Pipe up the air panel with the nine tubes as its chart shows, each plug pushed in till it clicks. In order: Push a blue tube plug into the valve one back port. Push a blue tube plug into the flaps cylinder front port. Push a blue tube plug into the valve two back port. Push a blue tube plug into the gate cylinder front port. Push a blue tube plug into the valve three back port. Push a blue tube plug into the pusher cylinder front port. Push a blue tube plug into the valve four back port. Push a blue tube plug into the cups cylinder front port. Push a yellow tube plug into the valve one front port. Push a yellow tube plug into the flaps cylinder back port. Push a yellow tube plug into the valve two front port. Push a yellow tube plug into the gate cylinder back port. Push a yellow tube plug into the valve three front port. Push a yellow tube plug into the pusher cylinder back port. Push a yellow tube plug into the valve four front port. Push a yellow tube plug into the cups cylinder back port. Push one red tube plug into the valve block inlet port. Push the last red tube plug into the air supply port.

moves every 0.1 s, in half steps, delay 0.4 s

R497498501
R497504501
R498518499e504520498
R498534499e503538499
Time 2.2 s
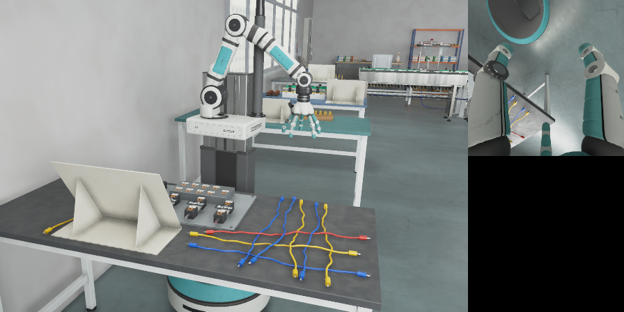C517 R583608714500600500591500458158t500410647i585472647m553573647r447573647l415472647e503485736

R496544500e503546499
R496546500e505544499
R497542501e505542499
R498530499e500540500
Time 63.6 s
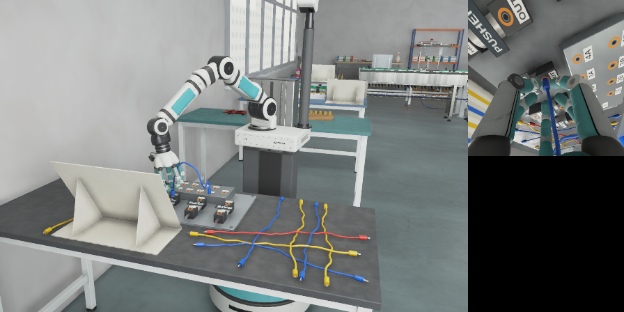C517 R437646630513599496599487492033t500475647i524492647m514520647r486520647l477492647e489529694

R485482498497482533500
R473478498494490534500
R465472496494498534500
R462468494494500531500
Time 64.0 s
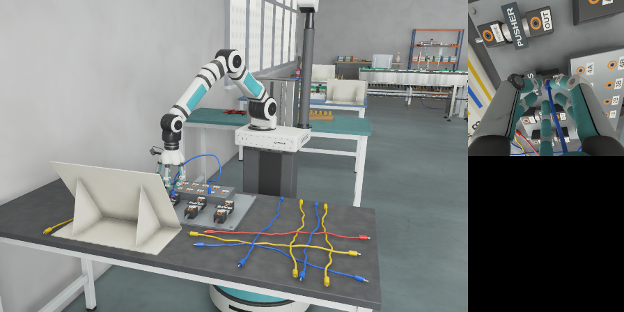C517 R436643629493600499599507514033t500475647i524492647m514520647r486520647l477492647e494524694

R463466492493500528500
R468464495496500519500
R476464498499500506500
R487476499
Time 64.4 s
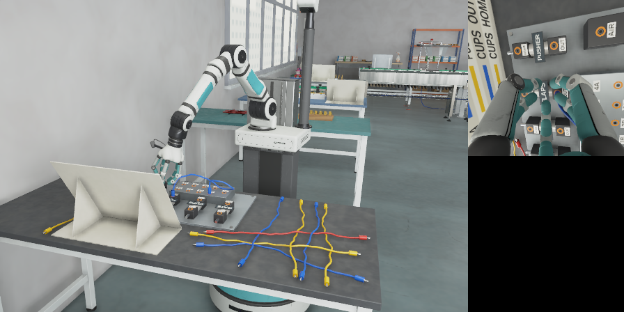C517 R429638628468595494593532519033t500475647i524492647m514520647r486520647l477492647e500519696

hold
hold
hold
R501488503t500497500i503499500m502502500r498502500l497499500
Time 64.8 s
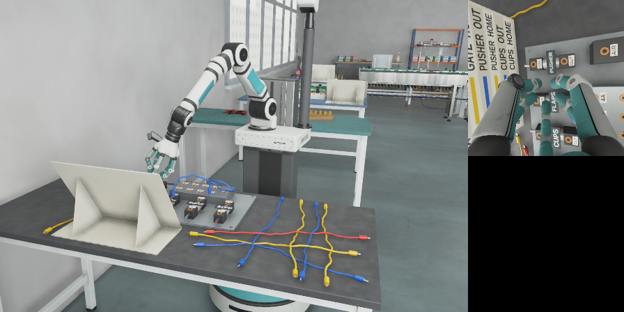C517 R422630626459591492589542518033t500475647i524492647m514520647r486520647l477492647e501516698

R499474502t500494500i506498500m504505500r496505500l493498500
R499460502t500493500i507498500m505506500r495506500l492498500
R501450503
R501442503
R499440502l499500500
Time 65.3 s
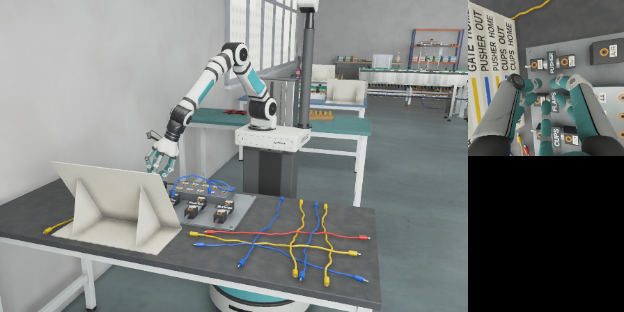C517 R422629626459591492589542518036t500474647i525492647m515521647r485521647l476492647e502516699

R499448502
R501460503
R501480503
hold
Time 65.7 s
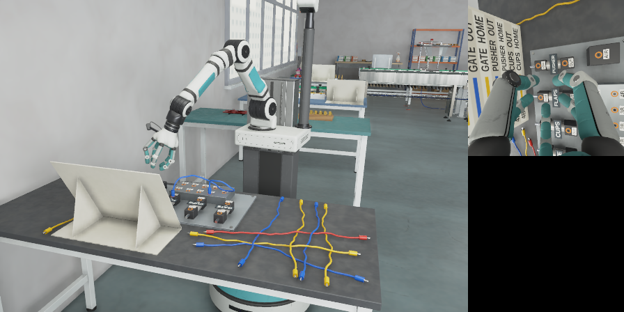C517 R422618626458591492589542518049t500468647i531490647m519526647r481526647l469490647e505512702

R499498502
hold
hold
hold
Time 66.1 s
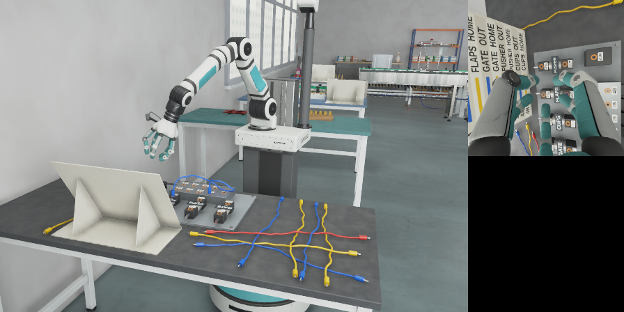C517 R422611627459591492589542518049t500468647i531490647m519526647r481526647l469490647e506511704

R499472502504500486500t500498500i502499500m501502500r499502500l498499500
R497442501507500472500
R495420501507500460500
R496412502507500456500i501500500
R497420501503500463500
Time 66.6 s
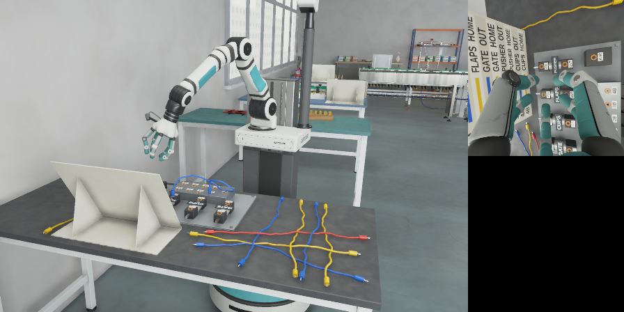C517 R422611626459591492589542518049t500468647i531490647m519526647r481526647l469490647e506511704

R499438502500498472500
R501462503499498486500
hold
hold
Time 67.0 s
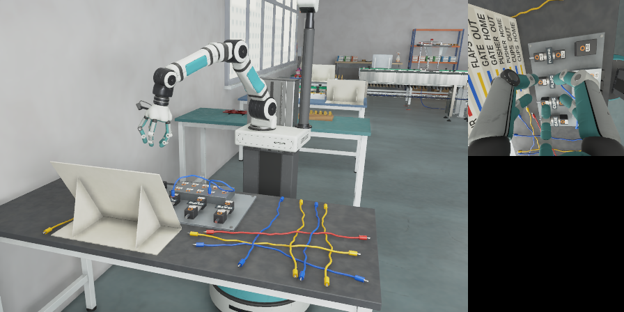C517 R422594626487599497597513519053t500466647i533489647m520528647r480528647l467489647e498516702

hold
hold
B498505500
B494515500
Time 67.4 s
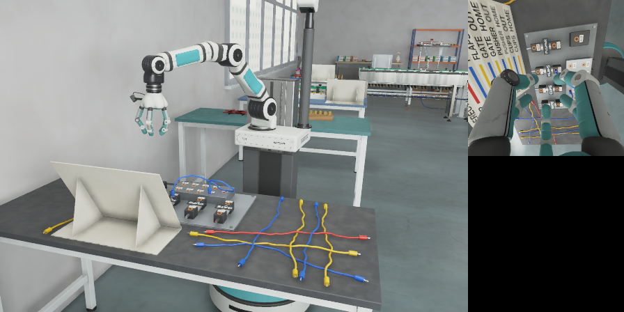C517 R422587627496600497598504520053t500466647i533489647m520528647r480528647l467489647e496517701

B490526500
B486536500
B483543500
B481548500
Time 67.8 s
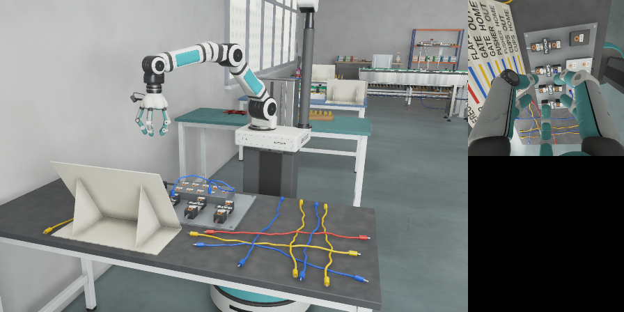C517 R423588626497600497598504520053t500466647i533489647m520528647r480528647l467489647e497517701

B480551500
B480551500
B481548500
B483543500
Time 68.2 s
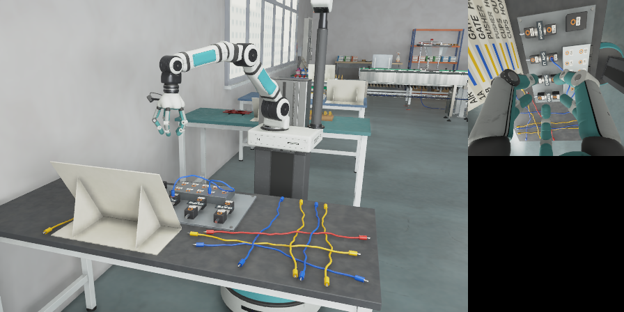C517 R445587625496600497598504520053t500466647i533489647m520528647r480528647l467489647e518517700

B486535500
B490526500
B494515500
hold
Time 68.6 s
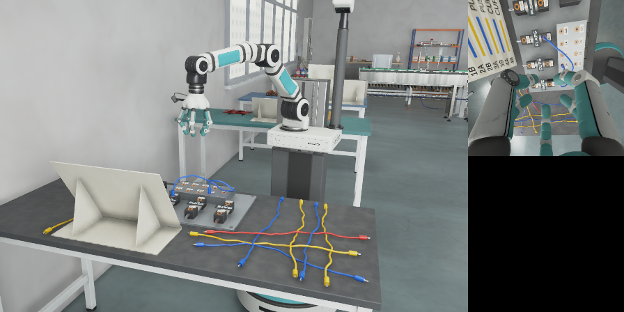C517 R465587624496600497598504520053t500466647i533489647m520528647r480528647l467489647e536517699

hold
hold
hold
hold
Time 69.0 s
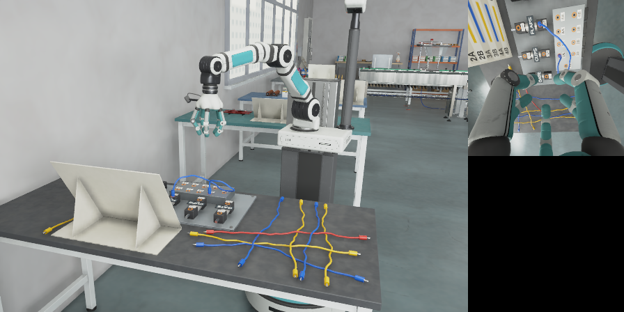C517 R476587623496600497598505520053t500466647i533489647m520528647r480528647l467489647e549518698

hold
hold
R530498497503516499500t500502500i499500500m499499500r501499500l501501500
R563498491505534499500t500505500i496502500m497496500r503496500l505502500
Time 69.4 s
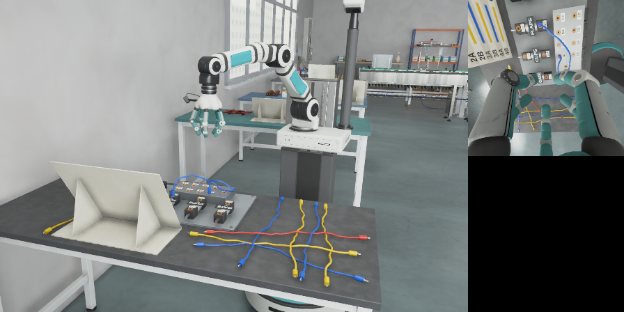C517 R475587623496600497598504520053t500466647i533489647m520528647r480528647l467489647e549517698

R596496486507550500500t500509500i492503500m495493500r505493500l508503500
R616498484507562500500t500510500i490503500m494491500r506491500l510503500
R625498480507566500500t500511500i489503500m493490500r507490500l511503500
R625498480506568501500t500511500i489504500m493490500r507490500l511504500
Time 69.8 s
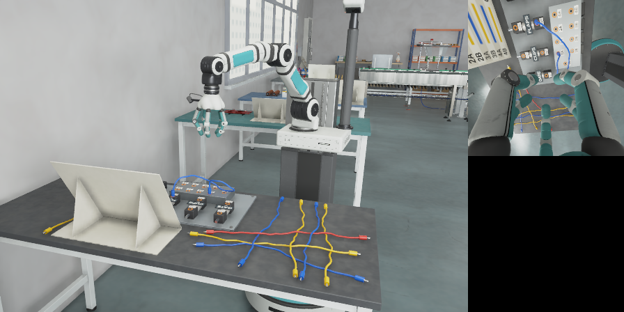C517 R482587622497600499600503508050t500468647i532490647m519527647r480527647l468490647e552515698

R625498480505568503500t500507499i488504499m493490499r507490499l512504499
R627498481504568505500t500506499i494502499m496495499r504495499l506502499
R627498481502568504500t500504499i494502499m497496499r503496499l505502499
R624498482500568504500t500505497i494502496m496494496r504494496l506502496
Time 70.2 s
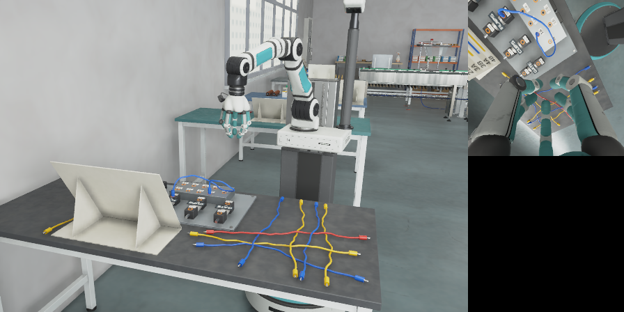C517 R508587618497600506591505460024t500481647i520493647m512517647r488517648l480493647e564509699

R624498482498568503500t500500501i499500500m499499500r501499500l501500500
R624500482499568502500t500501500i497501499m498497499r502497499l503501499
R622510481502568501500t500501500i497501499m498498499r502498499l503501499
R618526481504564500500t500501500i500500501m500500501r500500501l500500501
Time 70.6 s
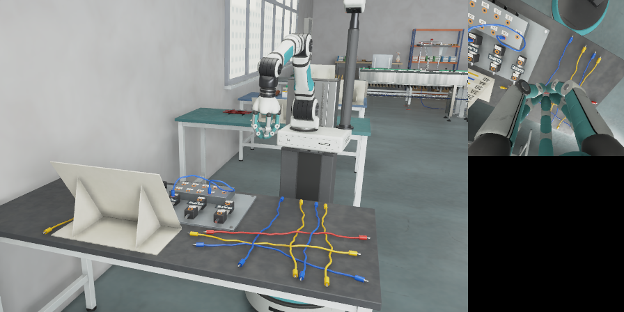C517 R533587614496600509564509424011t500487646i513496646m508511646r492511647l487496646e573506700

R604552484509554501500t500502499i498501498m498498498r502497498l502501498
R587578486514542499500t500503499i497501498m498497498l503501498
R564600489517528498500t500501500i500500501m500500501r501500500l501500500
R543614493520514498500t500500501i500500501m501501501r500501501l500500501
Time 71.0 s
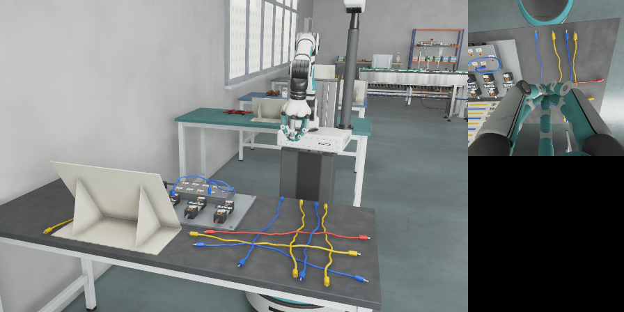C517 R560589609498599511518511402008t500488646i511496646m507509646r493509646l489496646e581505700

R528620496520506498500
R520614498515502497500
R515592502508500498500
R511564502
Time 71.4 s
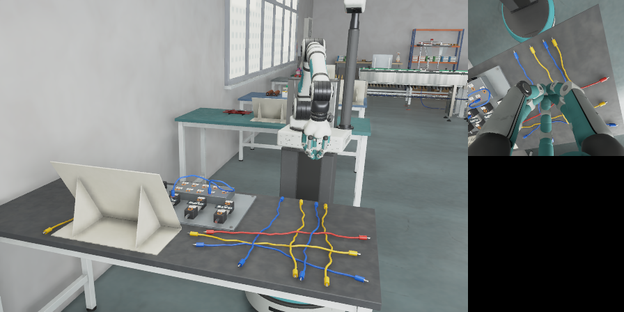C517 R579611606502597525490525404009t500488647i512496647m507510647r493510647l488496646e586514685

R505532503
hold
hold
hold
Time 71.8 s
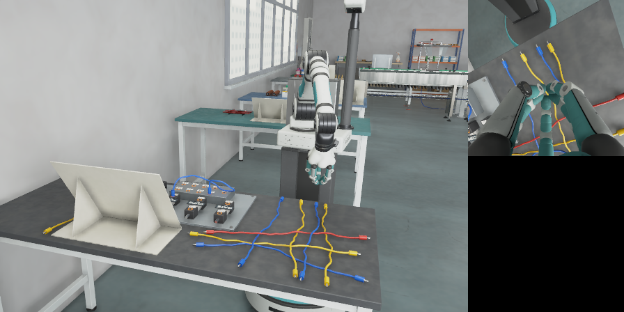C517 R583632605504594533490533406010t500488647i512496647m508510647r493510647l488496647e586524674

R499498502
hold
hold
R496498502
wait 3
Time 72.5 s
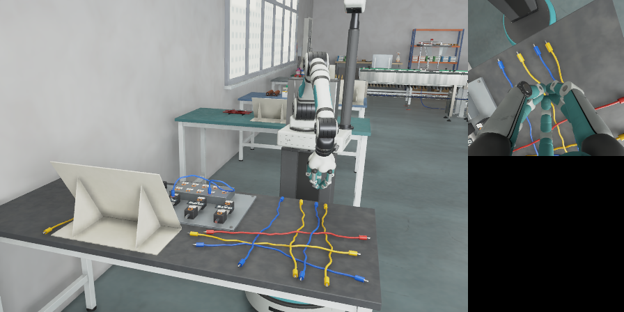C517 R583634605504594533490533406010t500488647i512496647m508510647r493510647l488496647e586525674

R501528510
R503562518
R504582521
R503586523
R503584523
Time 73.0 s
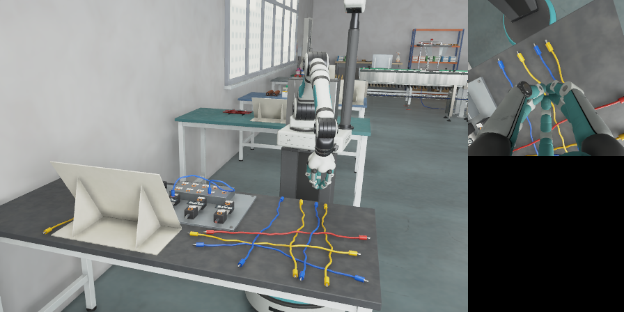C517 R583634605504595532490532406010t500488647i512496647m508510647r493510647l488496647e586525673

R502574520
R502558513
R502542513
R506522534497506501500
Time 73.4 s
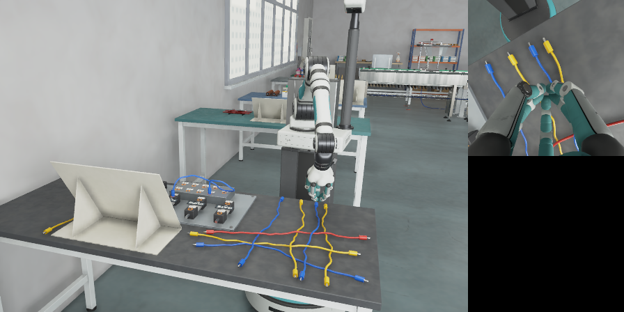C517 R584650609504594533490533406010t500488647i512496647m508510647r493510647l488496647e586530670

R509506561499510502500
R512500583500514500500m499500500
R516500592501516498500
R515500594500516500500r499500500
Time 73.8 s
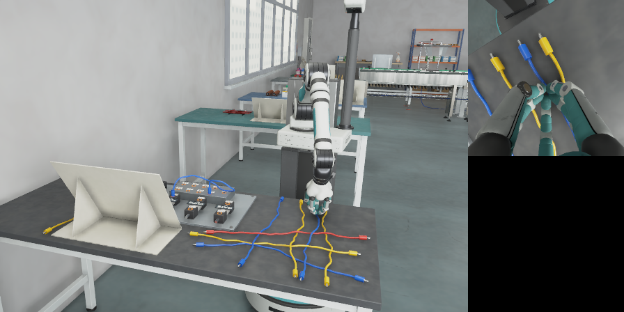C517 R584664612504594533490533406010t500488647i512496647m508510647r493510647l488496647e586535666

R516500592500514500500
R513500584503514499500
R510500571503512499500
R505500542
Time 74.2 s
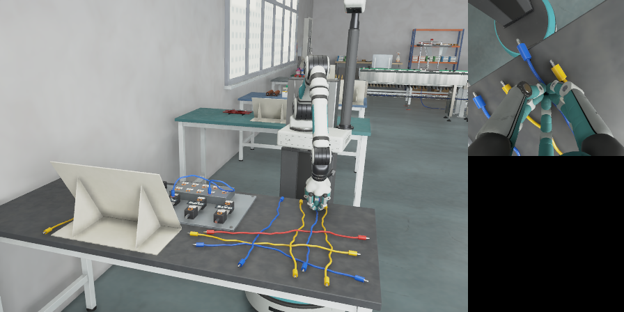C517 R588665629507595531479532407009t500487647i512496647m508510647r493510647l488496647e587524674

R502500517
hold
hold
hold
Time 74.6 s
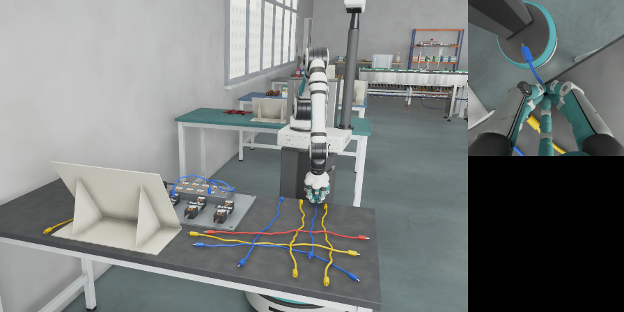C517 R591665645510595530471532410009t500487647i512496647m507510647r493510646l488496647e587519680

R500496504t500498500i501500500m501502500r499502501l499500500
R500490504t500495500i505499500m503505500r496505501l495498500
R500484504t500492500i508497500m506509500r494509500l492497500
R500480504t500490500i510497500m507509500r493510500l490497500
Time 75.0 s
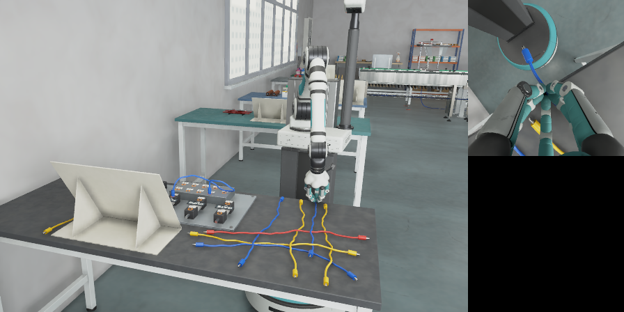C517 R591665645510595531471532410009t500487647i512496647m507510647r493510646l488496647e587519680

R502472513497502501500t500489499i511496500m507509500r493509499l489497500
R505468526492504502500r496506500
R514480548485506505500
R519500562483510506500t500498500i503499500l497499500
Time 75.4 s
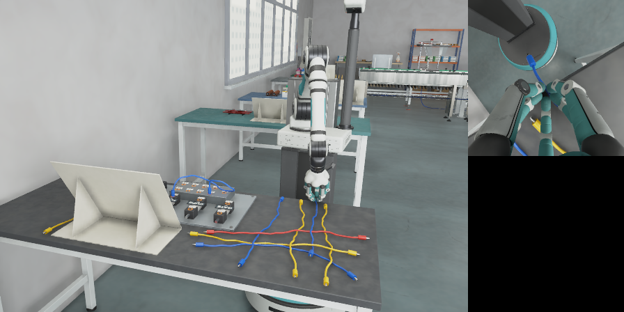C517 R591663646510595531471533410022t500481647i517494647m511515646r489515647l483494647e587517682

R517520558486508504500
R512530544492504502500
R507522523
R502506508
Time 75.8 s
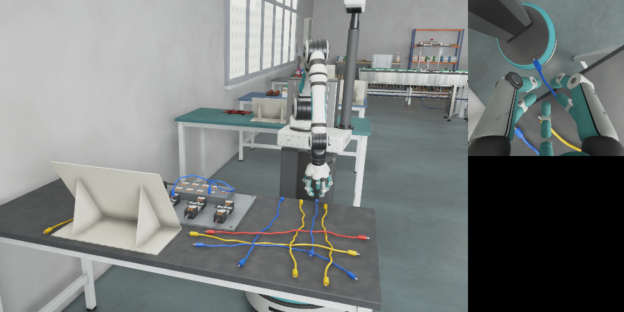C517 R593659653508597523467524409039t500472646i526491647m516522646r484522646l474492647e590509692

hold
hold
hold
R499502502500498500500
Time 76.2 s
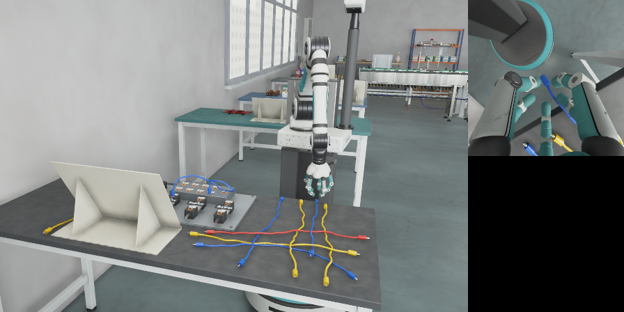C517 R596664660507598518464519409040t500472646i527491647m516523646r484523646l473491646e591509692

R499516506500490500500
R498530508503482499500
R499536509503486499500
R499534509500494500500
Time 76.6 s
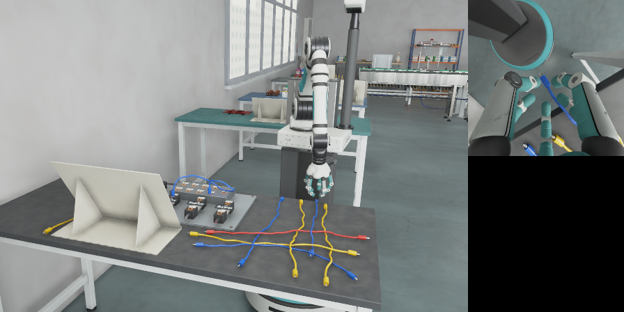C517 R596663660507598518464519409040t500472646i527491647m516523646r484523646l473491647e591509691

R501532510
R501528510
R500516504
R499504502
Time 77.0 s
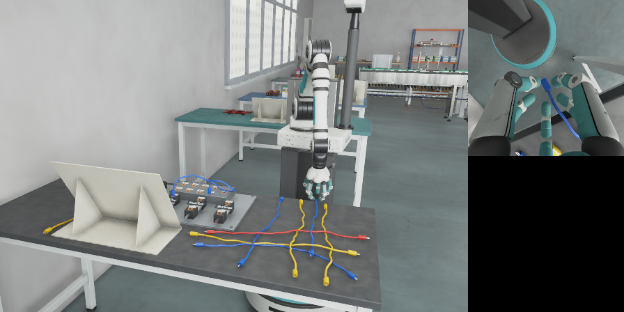C517 R595670662506598520473521406040t500472646i527491647m516523646r484523646l473491646e591514685

hold
hold
Rt500501500i499501500m499499500r501499500l502500500
Rt500505500i495502500m497496500r503496500l505501500
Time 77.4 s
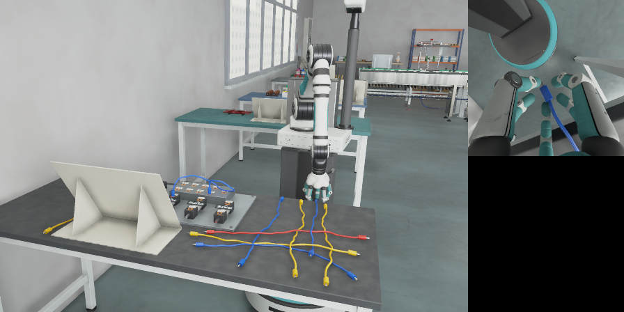C517 R596675663505598520473520406040t500472646i527491647m516523646r484523646l473491647e592517682

hold
Rt500505500i495501500m497496500r503496500l505502500
Rt500505500i495501500m497496500r503496500l505502500
Rt500504500i495501500m497496500r503496500l505502500
Rt500505500i495502500m497496500r503496500l505502500
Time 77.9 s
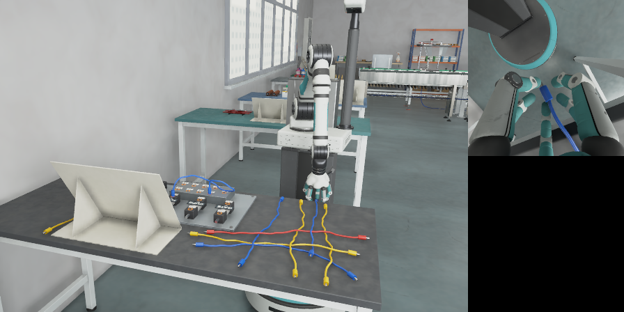C517 R596675663505598520473520406035t500474646i525492647m515521646r485521647l475492647e592517682

Rt500505500i495502500m497496500r503496500l505502500
Rt500505500i495502500m497496500r503495500l505502500
Rt500501500i495502500m500499500r500499500l505502500
Rt500499500i494502500m500500499r500500499l506502500
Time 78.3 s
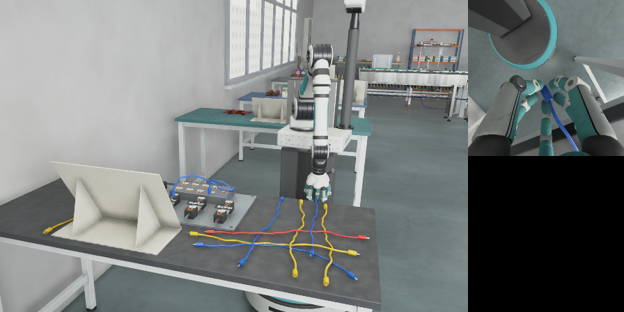C517 R596675663505598520473520406024t500480646i519493647m512516647r488516647l481494647e592517682

Ri494502500l506502500
Rt500501500i498501499m498498499r502498499l502500499
Rt500511495i486504490m490487492r510487492l515504490
Rt500520489i474508480m483477482r517476482l526508480
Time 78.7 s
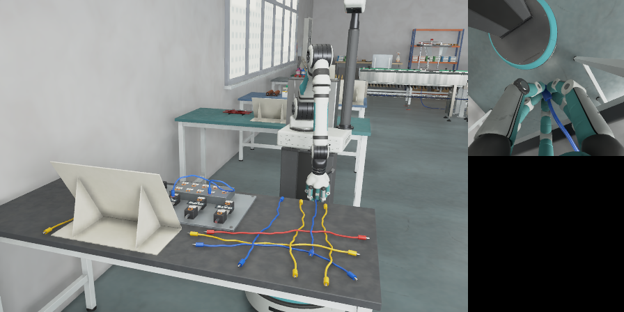C517 R596675663505598520473520406019t500483647i514496647m511514648r489514648l486496647e592517682

Rt500523483i467510471m479472473r521471473l533510471
Rt500521485m479474475r521474474
Rt500520486r521475475
Rt500519487i468510473m480475476
